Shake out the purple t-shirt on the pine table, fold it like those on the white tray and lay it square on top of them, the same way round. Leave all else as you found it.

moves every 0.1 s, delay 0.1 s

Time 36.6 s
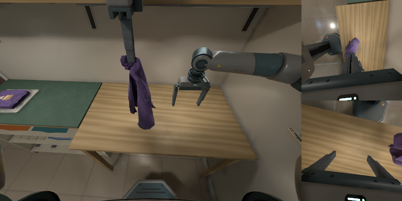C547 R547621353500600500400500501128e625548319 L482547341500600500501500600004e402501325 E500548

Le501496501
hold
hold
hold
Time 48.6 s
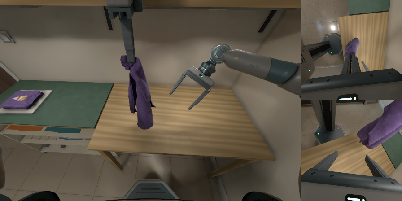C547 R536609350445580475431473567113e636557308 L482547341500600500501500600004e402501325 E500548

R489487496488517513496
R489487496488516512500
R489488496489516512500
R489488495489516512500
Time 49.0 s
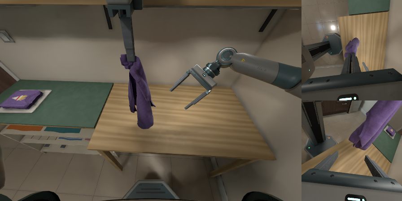C547 R532604349430567478450475583109e641560303 L482546341500600500501500600004e402500325 E500548

R490488495489516512497
R490488496490515511500
R490489496490514511500
R490490497491514510500
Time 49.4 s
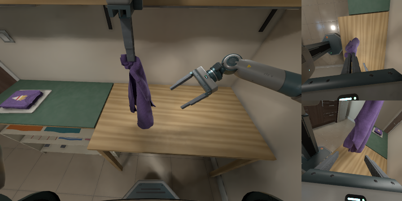C547 R529600348418555484469481593106e645563297 L482546341500600500501500600004e402500325 E500548

R491490496491513510497
R492490497491513509500
R492491496492512509500
R492492497493511508500
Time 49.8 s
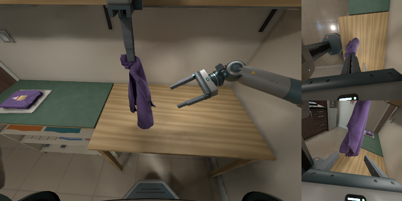C547 R526597347411544492486488598103e648565292 L482546341500600500501500600004e402500325 E500548

R492492497493510508500
R493493497494509507500
R495494498495508506497
R495495498496506505500
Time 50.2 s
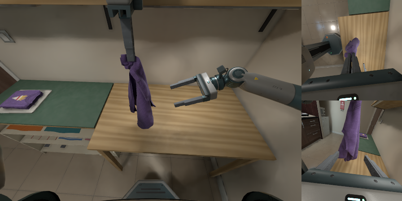C547 R524595347407536500498495600103e650567288 L482546341500600500501500600004e402500325 E500548

R496495498496505504500
R497496498
R497497498498502502500
Re500499500
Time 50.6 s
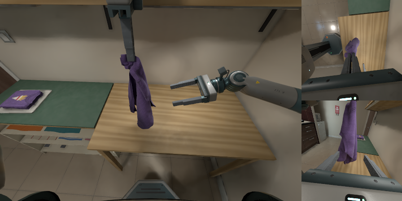C547 R523594346405532504504500600100e650567287 L482546341500600500501500600004e402500325 E500548

hold
hold
hold
hold
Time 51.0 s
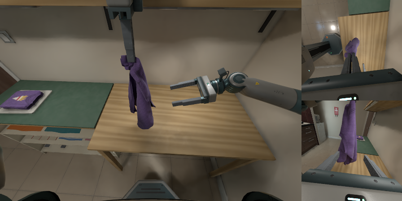C547 R523594346405531504504500600100e650568287 L482547341500600500501500600004e402501325 E500548

R498503500500499500497
R496507501500498501500
R494515503500497503492
R491522505500495505483
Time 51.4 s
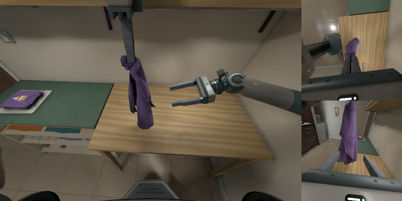C547 R522597347405530502502500600089e649570288 L482547341500600500501500600004e402501325 E500548

R489529506500494506500
R488533508500492506490
R487536508500492507500
R486536508500492507493
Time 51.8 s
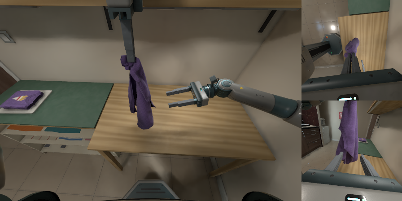C547 R519607350403523494494501600070e643581293 L482547341500600500501500600004e402501325 E500548

R487534507500493506500e473533518
R488530506500493505497e475527516
R491523504500495504500e479521513
R493517503500496503500e483516510
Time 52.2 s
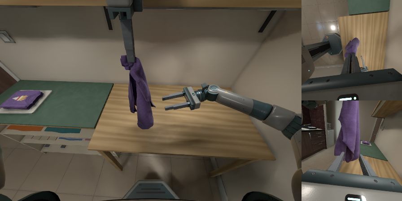C547 R515618352402516486485500599060e635592297 L482547341500600500501500600004e402501325 E500548

hold
hold
R498500499500500500500
hold
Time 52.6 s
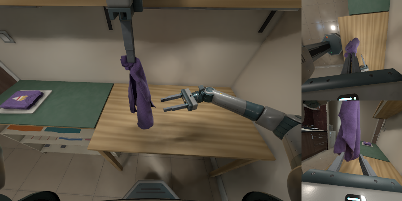C547 R514621353402514484484500599060e633594299 L482547341500600500501500600004e402501325 E500548

hold
hold
R495503499500500500496
R491507499500501500489
R483514498500502500500
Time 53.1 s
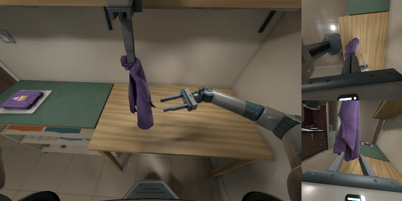C547 R514621353402514484484500599049e632595299 L482547341500600500501500600004e402501325 E500548

R478517499500503500495
R474518499
R473516499500502500500
R473512498
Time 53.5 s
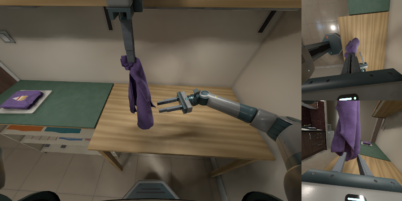C547 R507627353402514486486500599044e628599300 L482547341500600500501500600004e402501325 E500548

R473507498500501499497
R474504497
R474502497
R475502496
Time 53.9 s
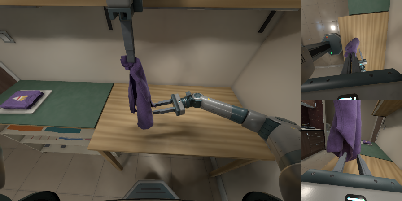C547 R498630352402514487487501599041e623602303 L482547341500600500501500600004e402501325 E500548

R477501496e487504510
R481501496e489502509
R487500497
R492500497
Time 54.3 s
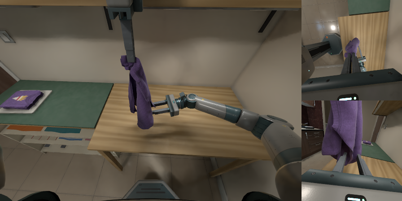C547 R491630351402514487487500599041e620603306 L482547341500600500501500600004e402501325 E500548

hold
hold
hold
hold
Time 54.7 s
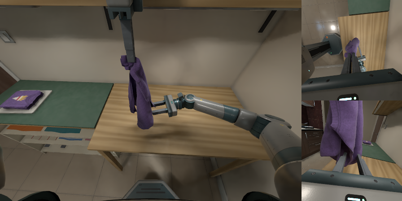C547 R489631351402514487487500599041e619603306 L482547341500600500501500600004e402501325 E500548

hold
R500499499
hold
hold
R500499499500500500460
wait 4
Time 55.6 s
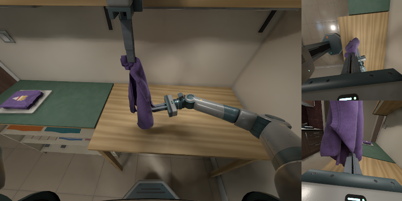C547 R490631351402514487487500599003e620603306 L482547341500600500501500600004e402501325 E500548

hold
hold
hold
hold
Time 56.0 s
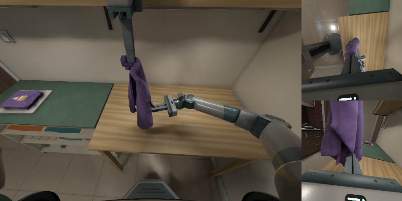C547 R490631351402514487487501599003e620603306 L482547341500600500501500600004e402501325 E500548

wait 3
R502498499501500499500
R506496498501500498500 L498500499
R513492498501501495500 L496500499
R519489497501501493500 L494500499
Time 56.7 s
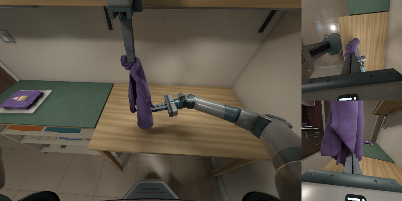C547 R491630351402516487487500599003e621601306 L482547341500600500501500600004e402501325 E500548

R524486497501501490500 L493500498e494500497
R528483496501501488500 L491500498e492497495
R531481495502501487500 L490500498e491494493
R532480495502501486500 L489501499e490495493
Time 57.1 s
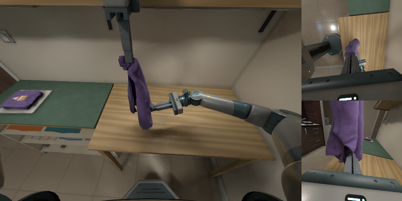C547 R499626350404527489489501599003e630588305 L480547341500600500501500600004e399500323 E500548

R531480495502501486500 L488501499e490498494
R529479496501501486500 L487501499e489502495
R528478495501501486500 L486501499e489504497
R526477495501501486500 L486501499e489505498
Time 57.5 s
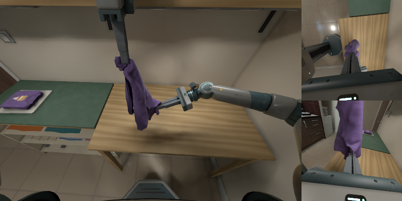C547 R509619349410542491491500600003e638572304 L476548341500600500501500600004e395499321 E500548

R526475494501501486500 L487501499e490505498
R527473494501501485500 L487502499e490506498
R527472494501502484500 L488502499e490506498
R527470494502502483500 L488501499e490506498
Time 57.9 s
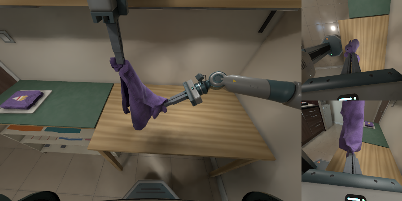C547 R519611347418556493492501600003e642557301 L472549342500600500501500600004e391501320 E500548

R524469494502502483500 L488501499e491505498
R523468494501501483500 L489501499e492504498
R519469494501501484500 L490501499
R516469495501501484500 L490501499
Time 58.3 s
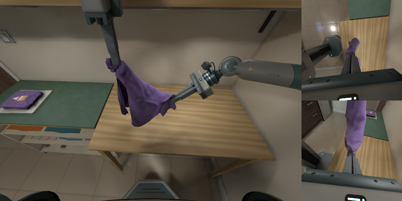C547 R527601346430571496495500600003e644544299 L468549342500600500501500600004e388502319 E500548

R513468495501502484500 L491501499
R511466495500502483500e488460507 L491501498
R509464495500501483500e484458509 L491501498
R508462495500501482500 L490501498
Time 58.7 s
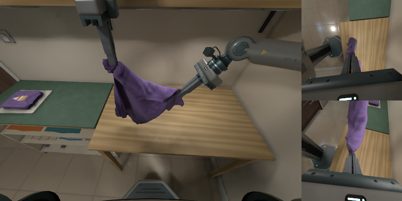C547 R532590344444583498497500600003e641531301 L466550342500600500501500600004e386503318 E500548

R507459495501501481500 L490501499
R507458495501501481500 L490501499
R507457495501501481500 L491501499
R507458495500502482500e470455508 L491502498
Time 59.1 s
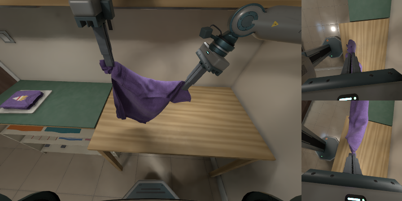C547 R535577343463593499498500600003e634516304 L463551342500600500501500600004e384504317 E500548

R506459495500502482500 L492501498
R506461496500502483500 L492501498
R505463496501501484500 L493501499
R504467496501501485500 L494501499
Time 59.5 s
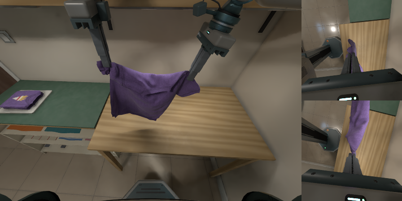C547 R537564342482598499500501600003e624502305 L460551342500600500501500600004e381505316 E500548

R503471496500501487500 L495501499
R503476496500501489500 L496500499
R503482497500501492500 L497500499
R502487498500500495500e488487499 L498499499
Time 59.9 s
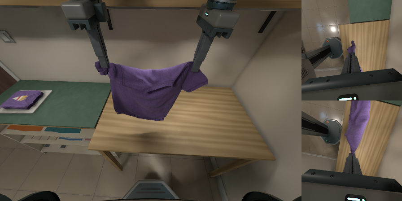C547 R538554341497600500501500600003e617494306 L458552342500600500501500600004e380506316 E500548

R501492498500500497500e492492500
hold
hold
hold
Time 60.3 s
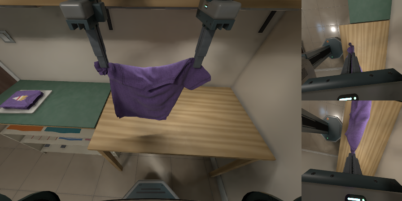C547 R539552341500600500501500600003e615492305 L458552342500600500501500600004e380506316 E500548

hold
R500500499
hold
R501500499 L501500498
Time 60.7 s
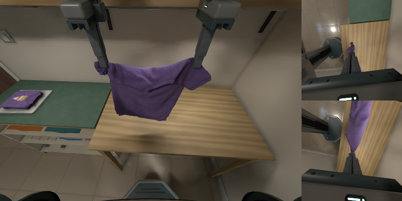C547 R539552341500600500501500600003e615492305 L458552342500600500501500600004e380506316 E500548

hold
hold
hold
hold
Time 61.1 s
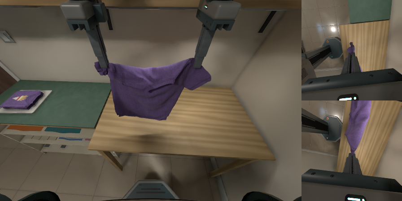C547 R539552341500600500501500600003e615492305 L458552342500600500501500600004e380506316 E500548

hold
hold
hold
hold
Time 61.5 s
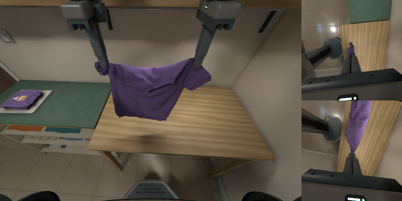C547 R539552341500600500501500600003e615492305 L458552342500600500501500600004e380506316 E500548

hold
hold
hold
hold
hold
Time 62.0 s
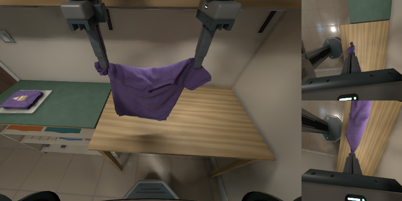C547 R539552341500600500501500600003e615492305 L458552342500600500501500600004e380506316 E500548

R501482513508500500500 L499482513508500500500
R502466528516500500500 L498465528515500500500
R501456538522500500500 L498455538521500500500e504480490
R501469533520500500500 L499468533520500500500
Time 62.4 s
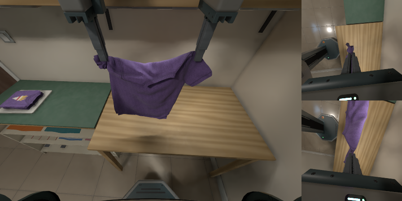C547 R539544348500599513501487599003e615489303 L458544349500599513501487599004e381502314 E500548

R500530495502500500500e506511505 L500531495502500500500
R500590456482500500500e512534519 L500591456482500500500
R500595449477501500500 L499595449477500500500
R500549472486501500500 L499548472487500500500
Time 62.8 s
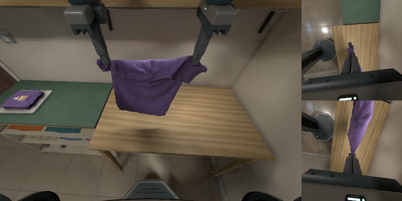C547 R539562343501600506501494600003e618495307 L458562343500600506501494600004e378510317 E500548

R500462519508500501500e496486492 L500462519509500499500e505483495
R500398552526500500500e488463479 L501398552526500499500e515455486
R501398549527500500500e487464479 L501398549526500500500e516456486
R501447523515500499500e492483491 L500446522514500500500e510479494
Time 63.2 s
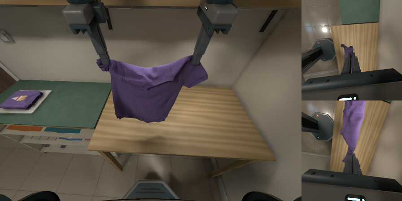C547 R539542353500598522501478598003e615488302 L458542353501597522501478597004e380501313 E500548

R501537479492500500500e504515509 L500537479491500501500e496518507
R500601447474500500500e511539525 L500601448474500500500e486547517
R500599446473500500500 L499600447474500500500
R500549470485500500500 L499549470486500500500
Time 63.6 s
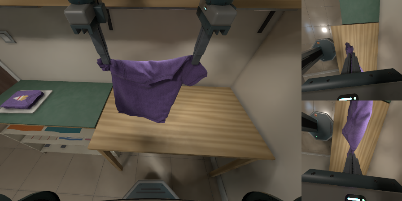C547 R539562343501600506501494600003e618496306 L458562344500600506501494600004e378510316 E500548

R500461516509500500500e496486492 L499461516509500500500
R500398550526500500500e487463479 L500397550526500500500
R500398550527500500500e486464480 L500398549526500500500
R501447525514500500500e492483491 L500447524514500500500
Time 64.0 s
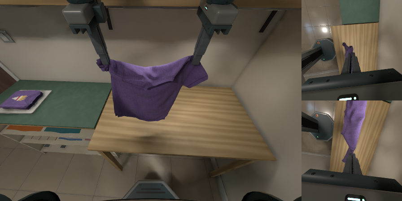C547 R539542352500598522501478598003e615488302 L458542353501597522501478597004e380501313 E500548

R501537481492500500500e504515509 L500538481491500500500e495517507
R500601448474500500500e512539524 L500601448474500500500e486546516
R500599446474500500500 L499599446474500501500
R500556464 L499557464
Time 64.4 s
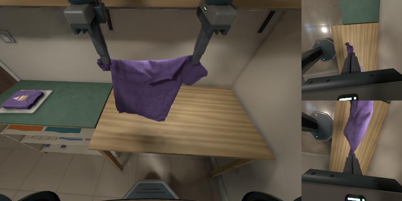C547 R539562343501600506501494600003e618496306 L458562343500600506501494600004e378510316 E500548

R500508486495500500500 L500509486495500500500
R501485498501500500500 L500485498501500499500
R500482503503500500500 L500482502503500500500
L500490504502500500500
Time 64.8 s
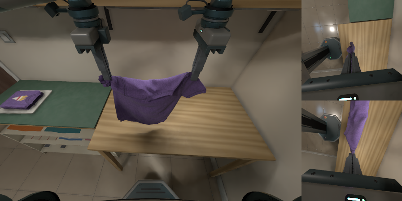C547 R539563340500600503501497600003e618496307 L458563341500600503501497600004e377511317 E500548

R500497503 L500497503
hold
hold
hold
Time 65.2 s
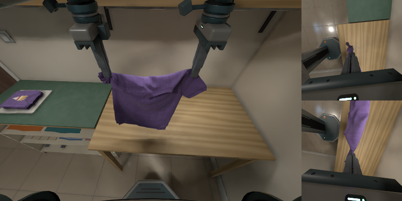C547 R539562341500600503501497600003e618496306 L458562342500600503501497600004e377510316 E500548

hold
hold
R500498498 L500499498
hold
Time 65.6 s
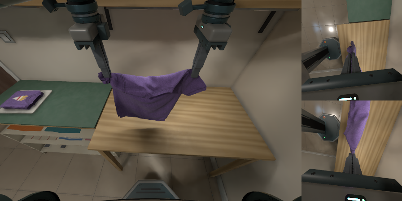C547 R539562341500600504501496600003e618496306 L458562342500600504501496600004e377510316 E500548

hold
hold
hold
hold
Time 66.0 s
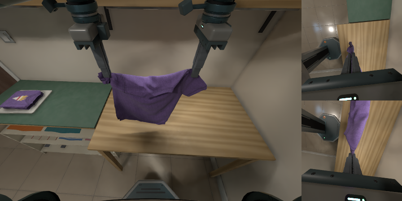C547 R539562341500600504501496600003e618496306 L458562342500600504501496600004e377510316 E500548

hold
hold
hold
hold
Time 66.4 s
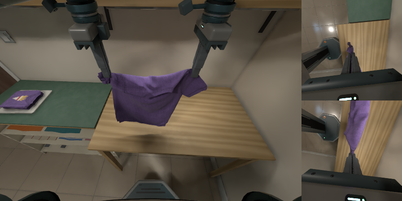C547 R539562341500600504501496600003e618496306 L458562342500600504501496600004e377510316 E500548

hold
hold
hold
hold
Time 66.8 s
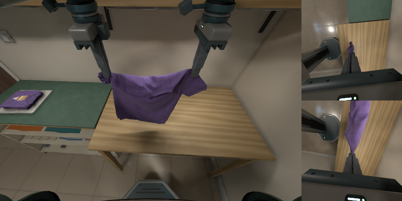C547 R539562341500600504501496600003e618496306 L458562342500600504501496600004e377510316 E500548

hold
hold
hold
hold
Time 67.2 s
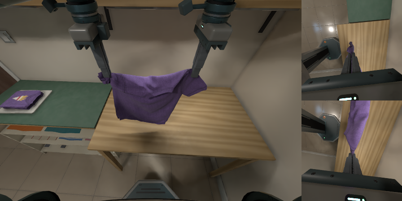C547 R539562341500600504501496600003e618496306 L458562342500600504501496600004e377510316 E500548

hold
hold
hold
hold
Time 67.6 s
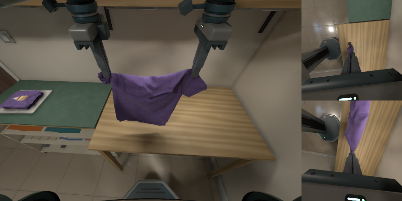C547 R539562341500600504501496600003e618496306 L458562342500600504501496600004e377510316 E500548

hold
hold
hold
hold
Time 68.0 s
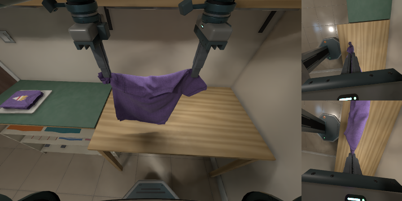C547 R539562341500600504501496600003e618496306 L458562342500600504501496600004e377510316 E500548

hold
hold
hold
R499500500501501500500 L500500501502500500500
R499502502503501500500 L499502504504501500500
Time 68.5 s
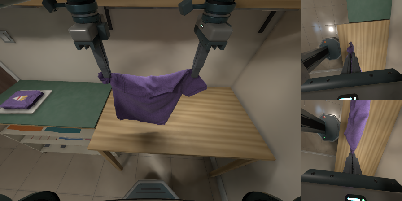C547 R539562341500600504501496600003e618496306 L458562342500600504501496600004e377510316 E500548

R497506505507501500500 L498506510507502499500
R496509509511502499500 L496509515510502499500
R494512513514503499500 L495512521513503499500
R494515516517504499500 L494515525516503499500
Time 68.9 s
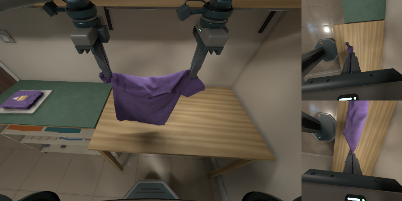C547 R538565344501599514503486599003e617496306 L457565346501599514503486599004e375513316 E500548

R493517519519504499500e492497503 L494517530519504499500
R493517521520504499500 L494517533521504498500
R493517523521504498500 L495517535522504498500e484519494
R493517524522504499500 L494517537522504498500e484520494
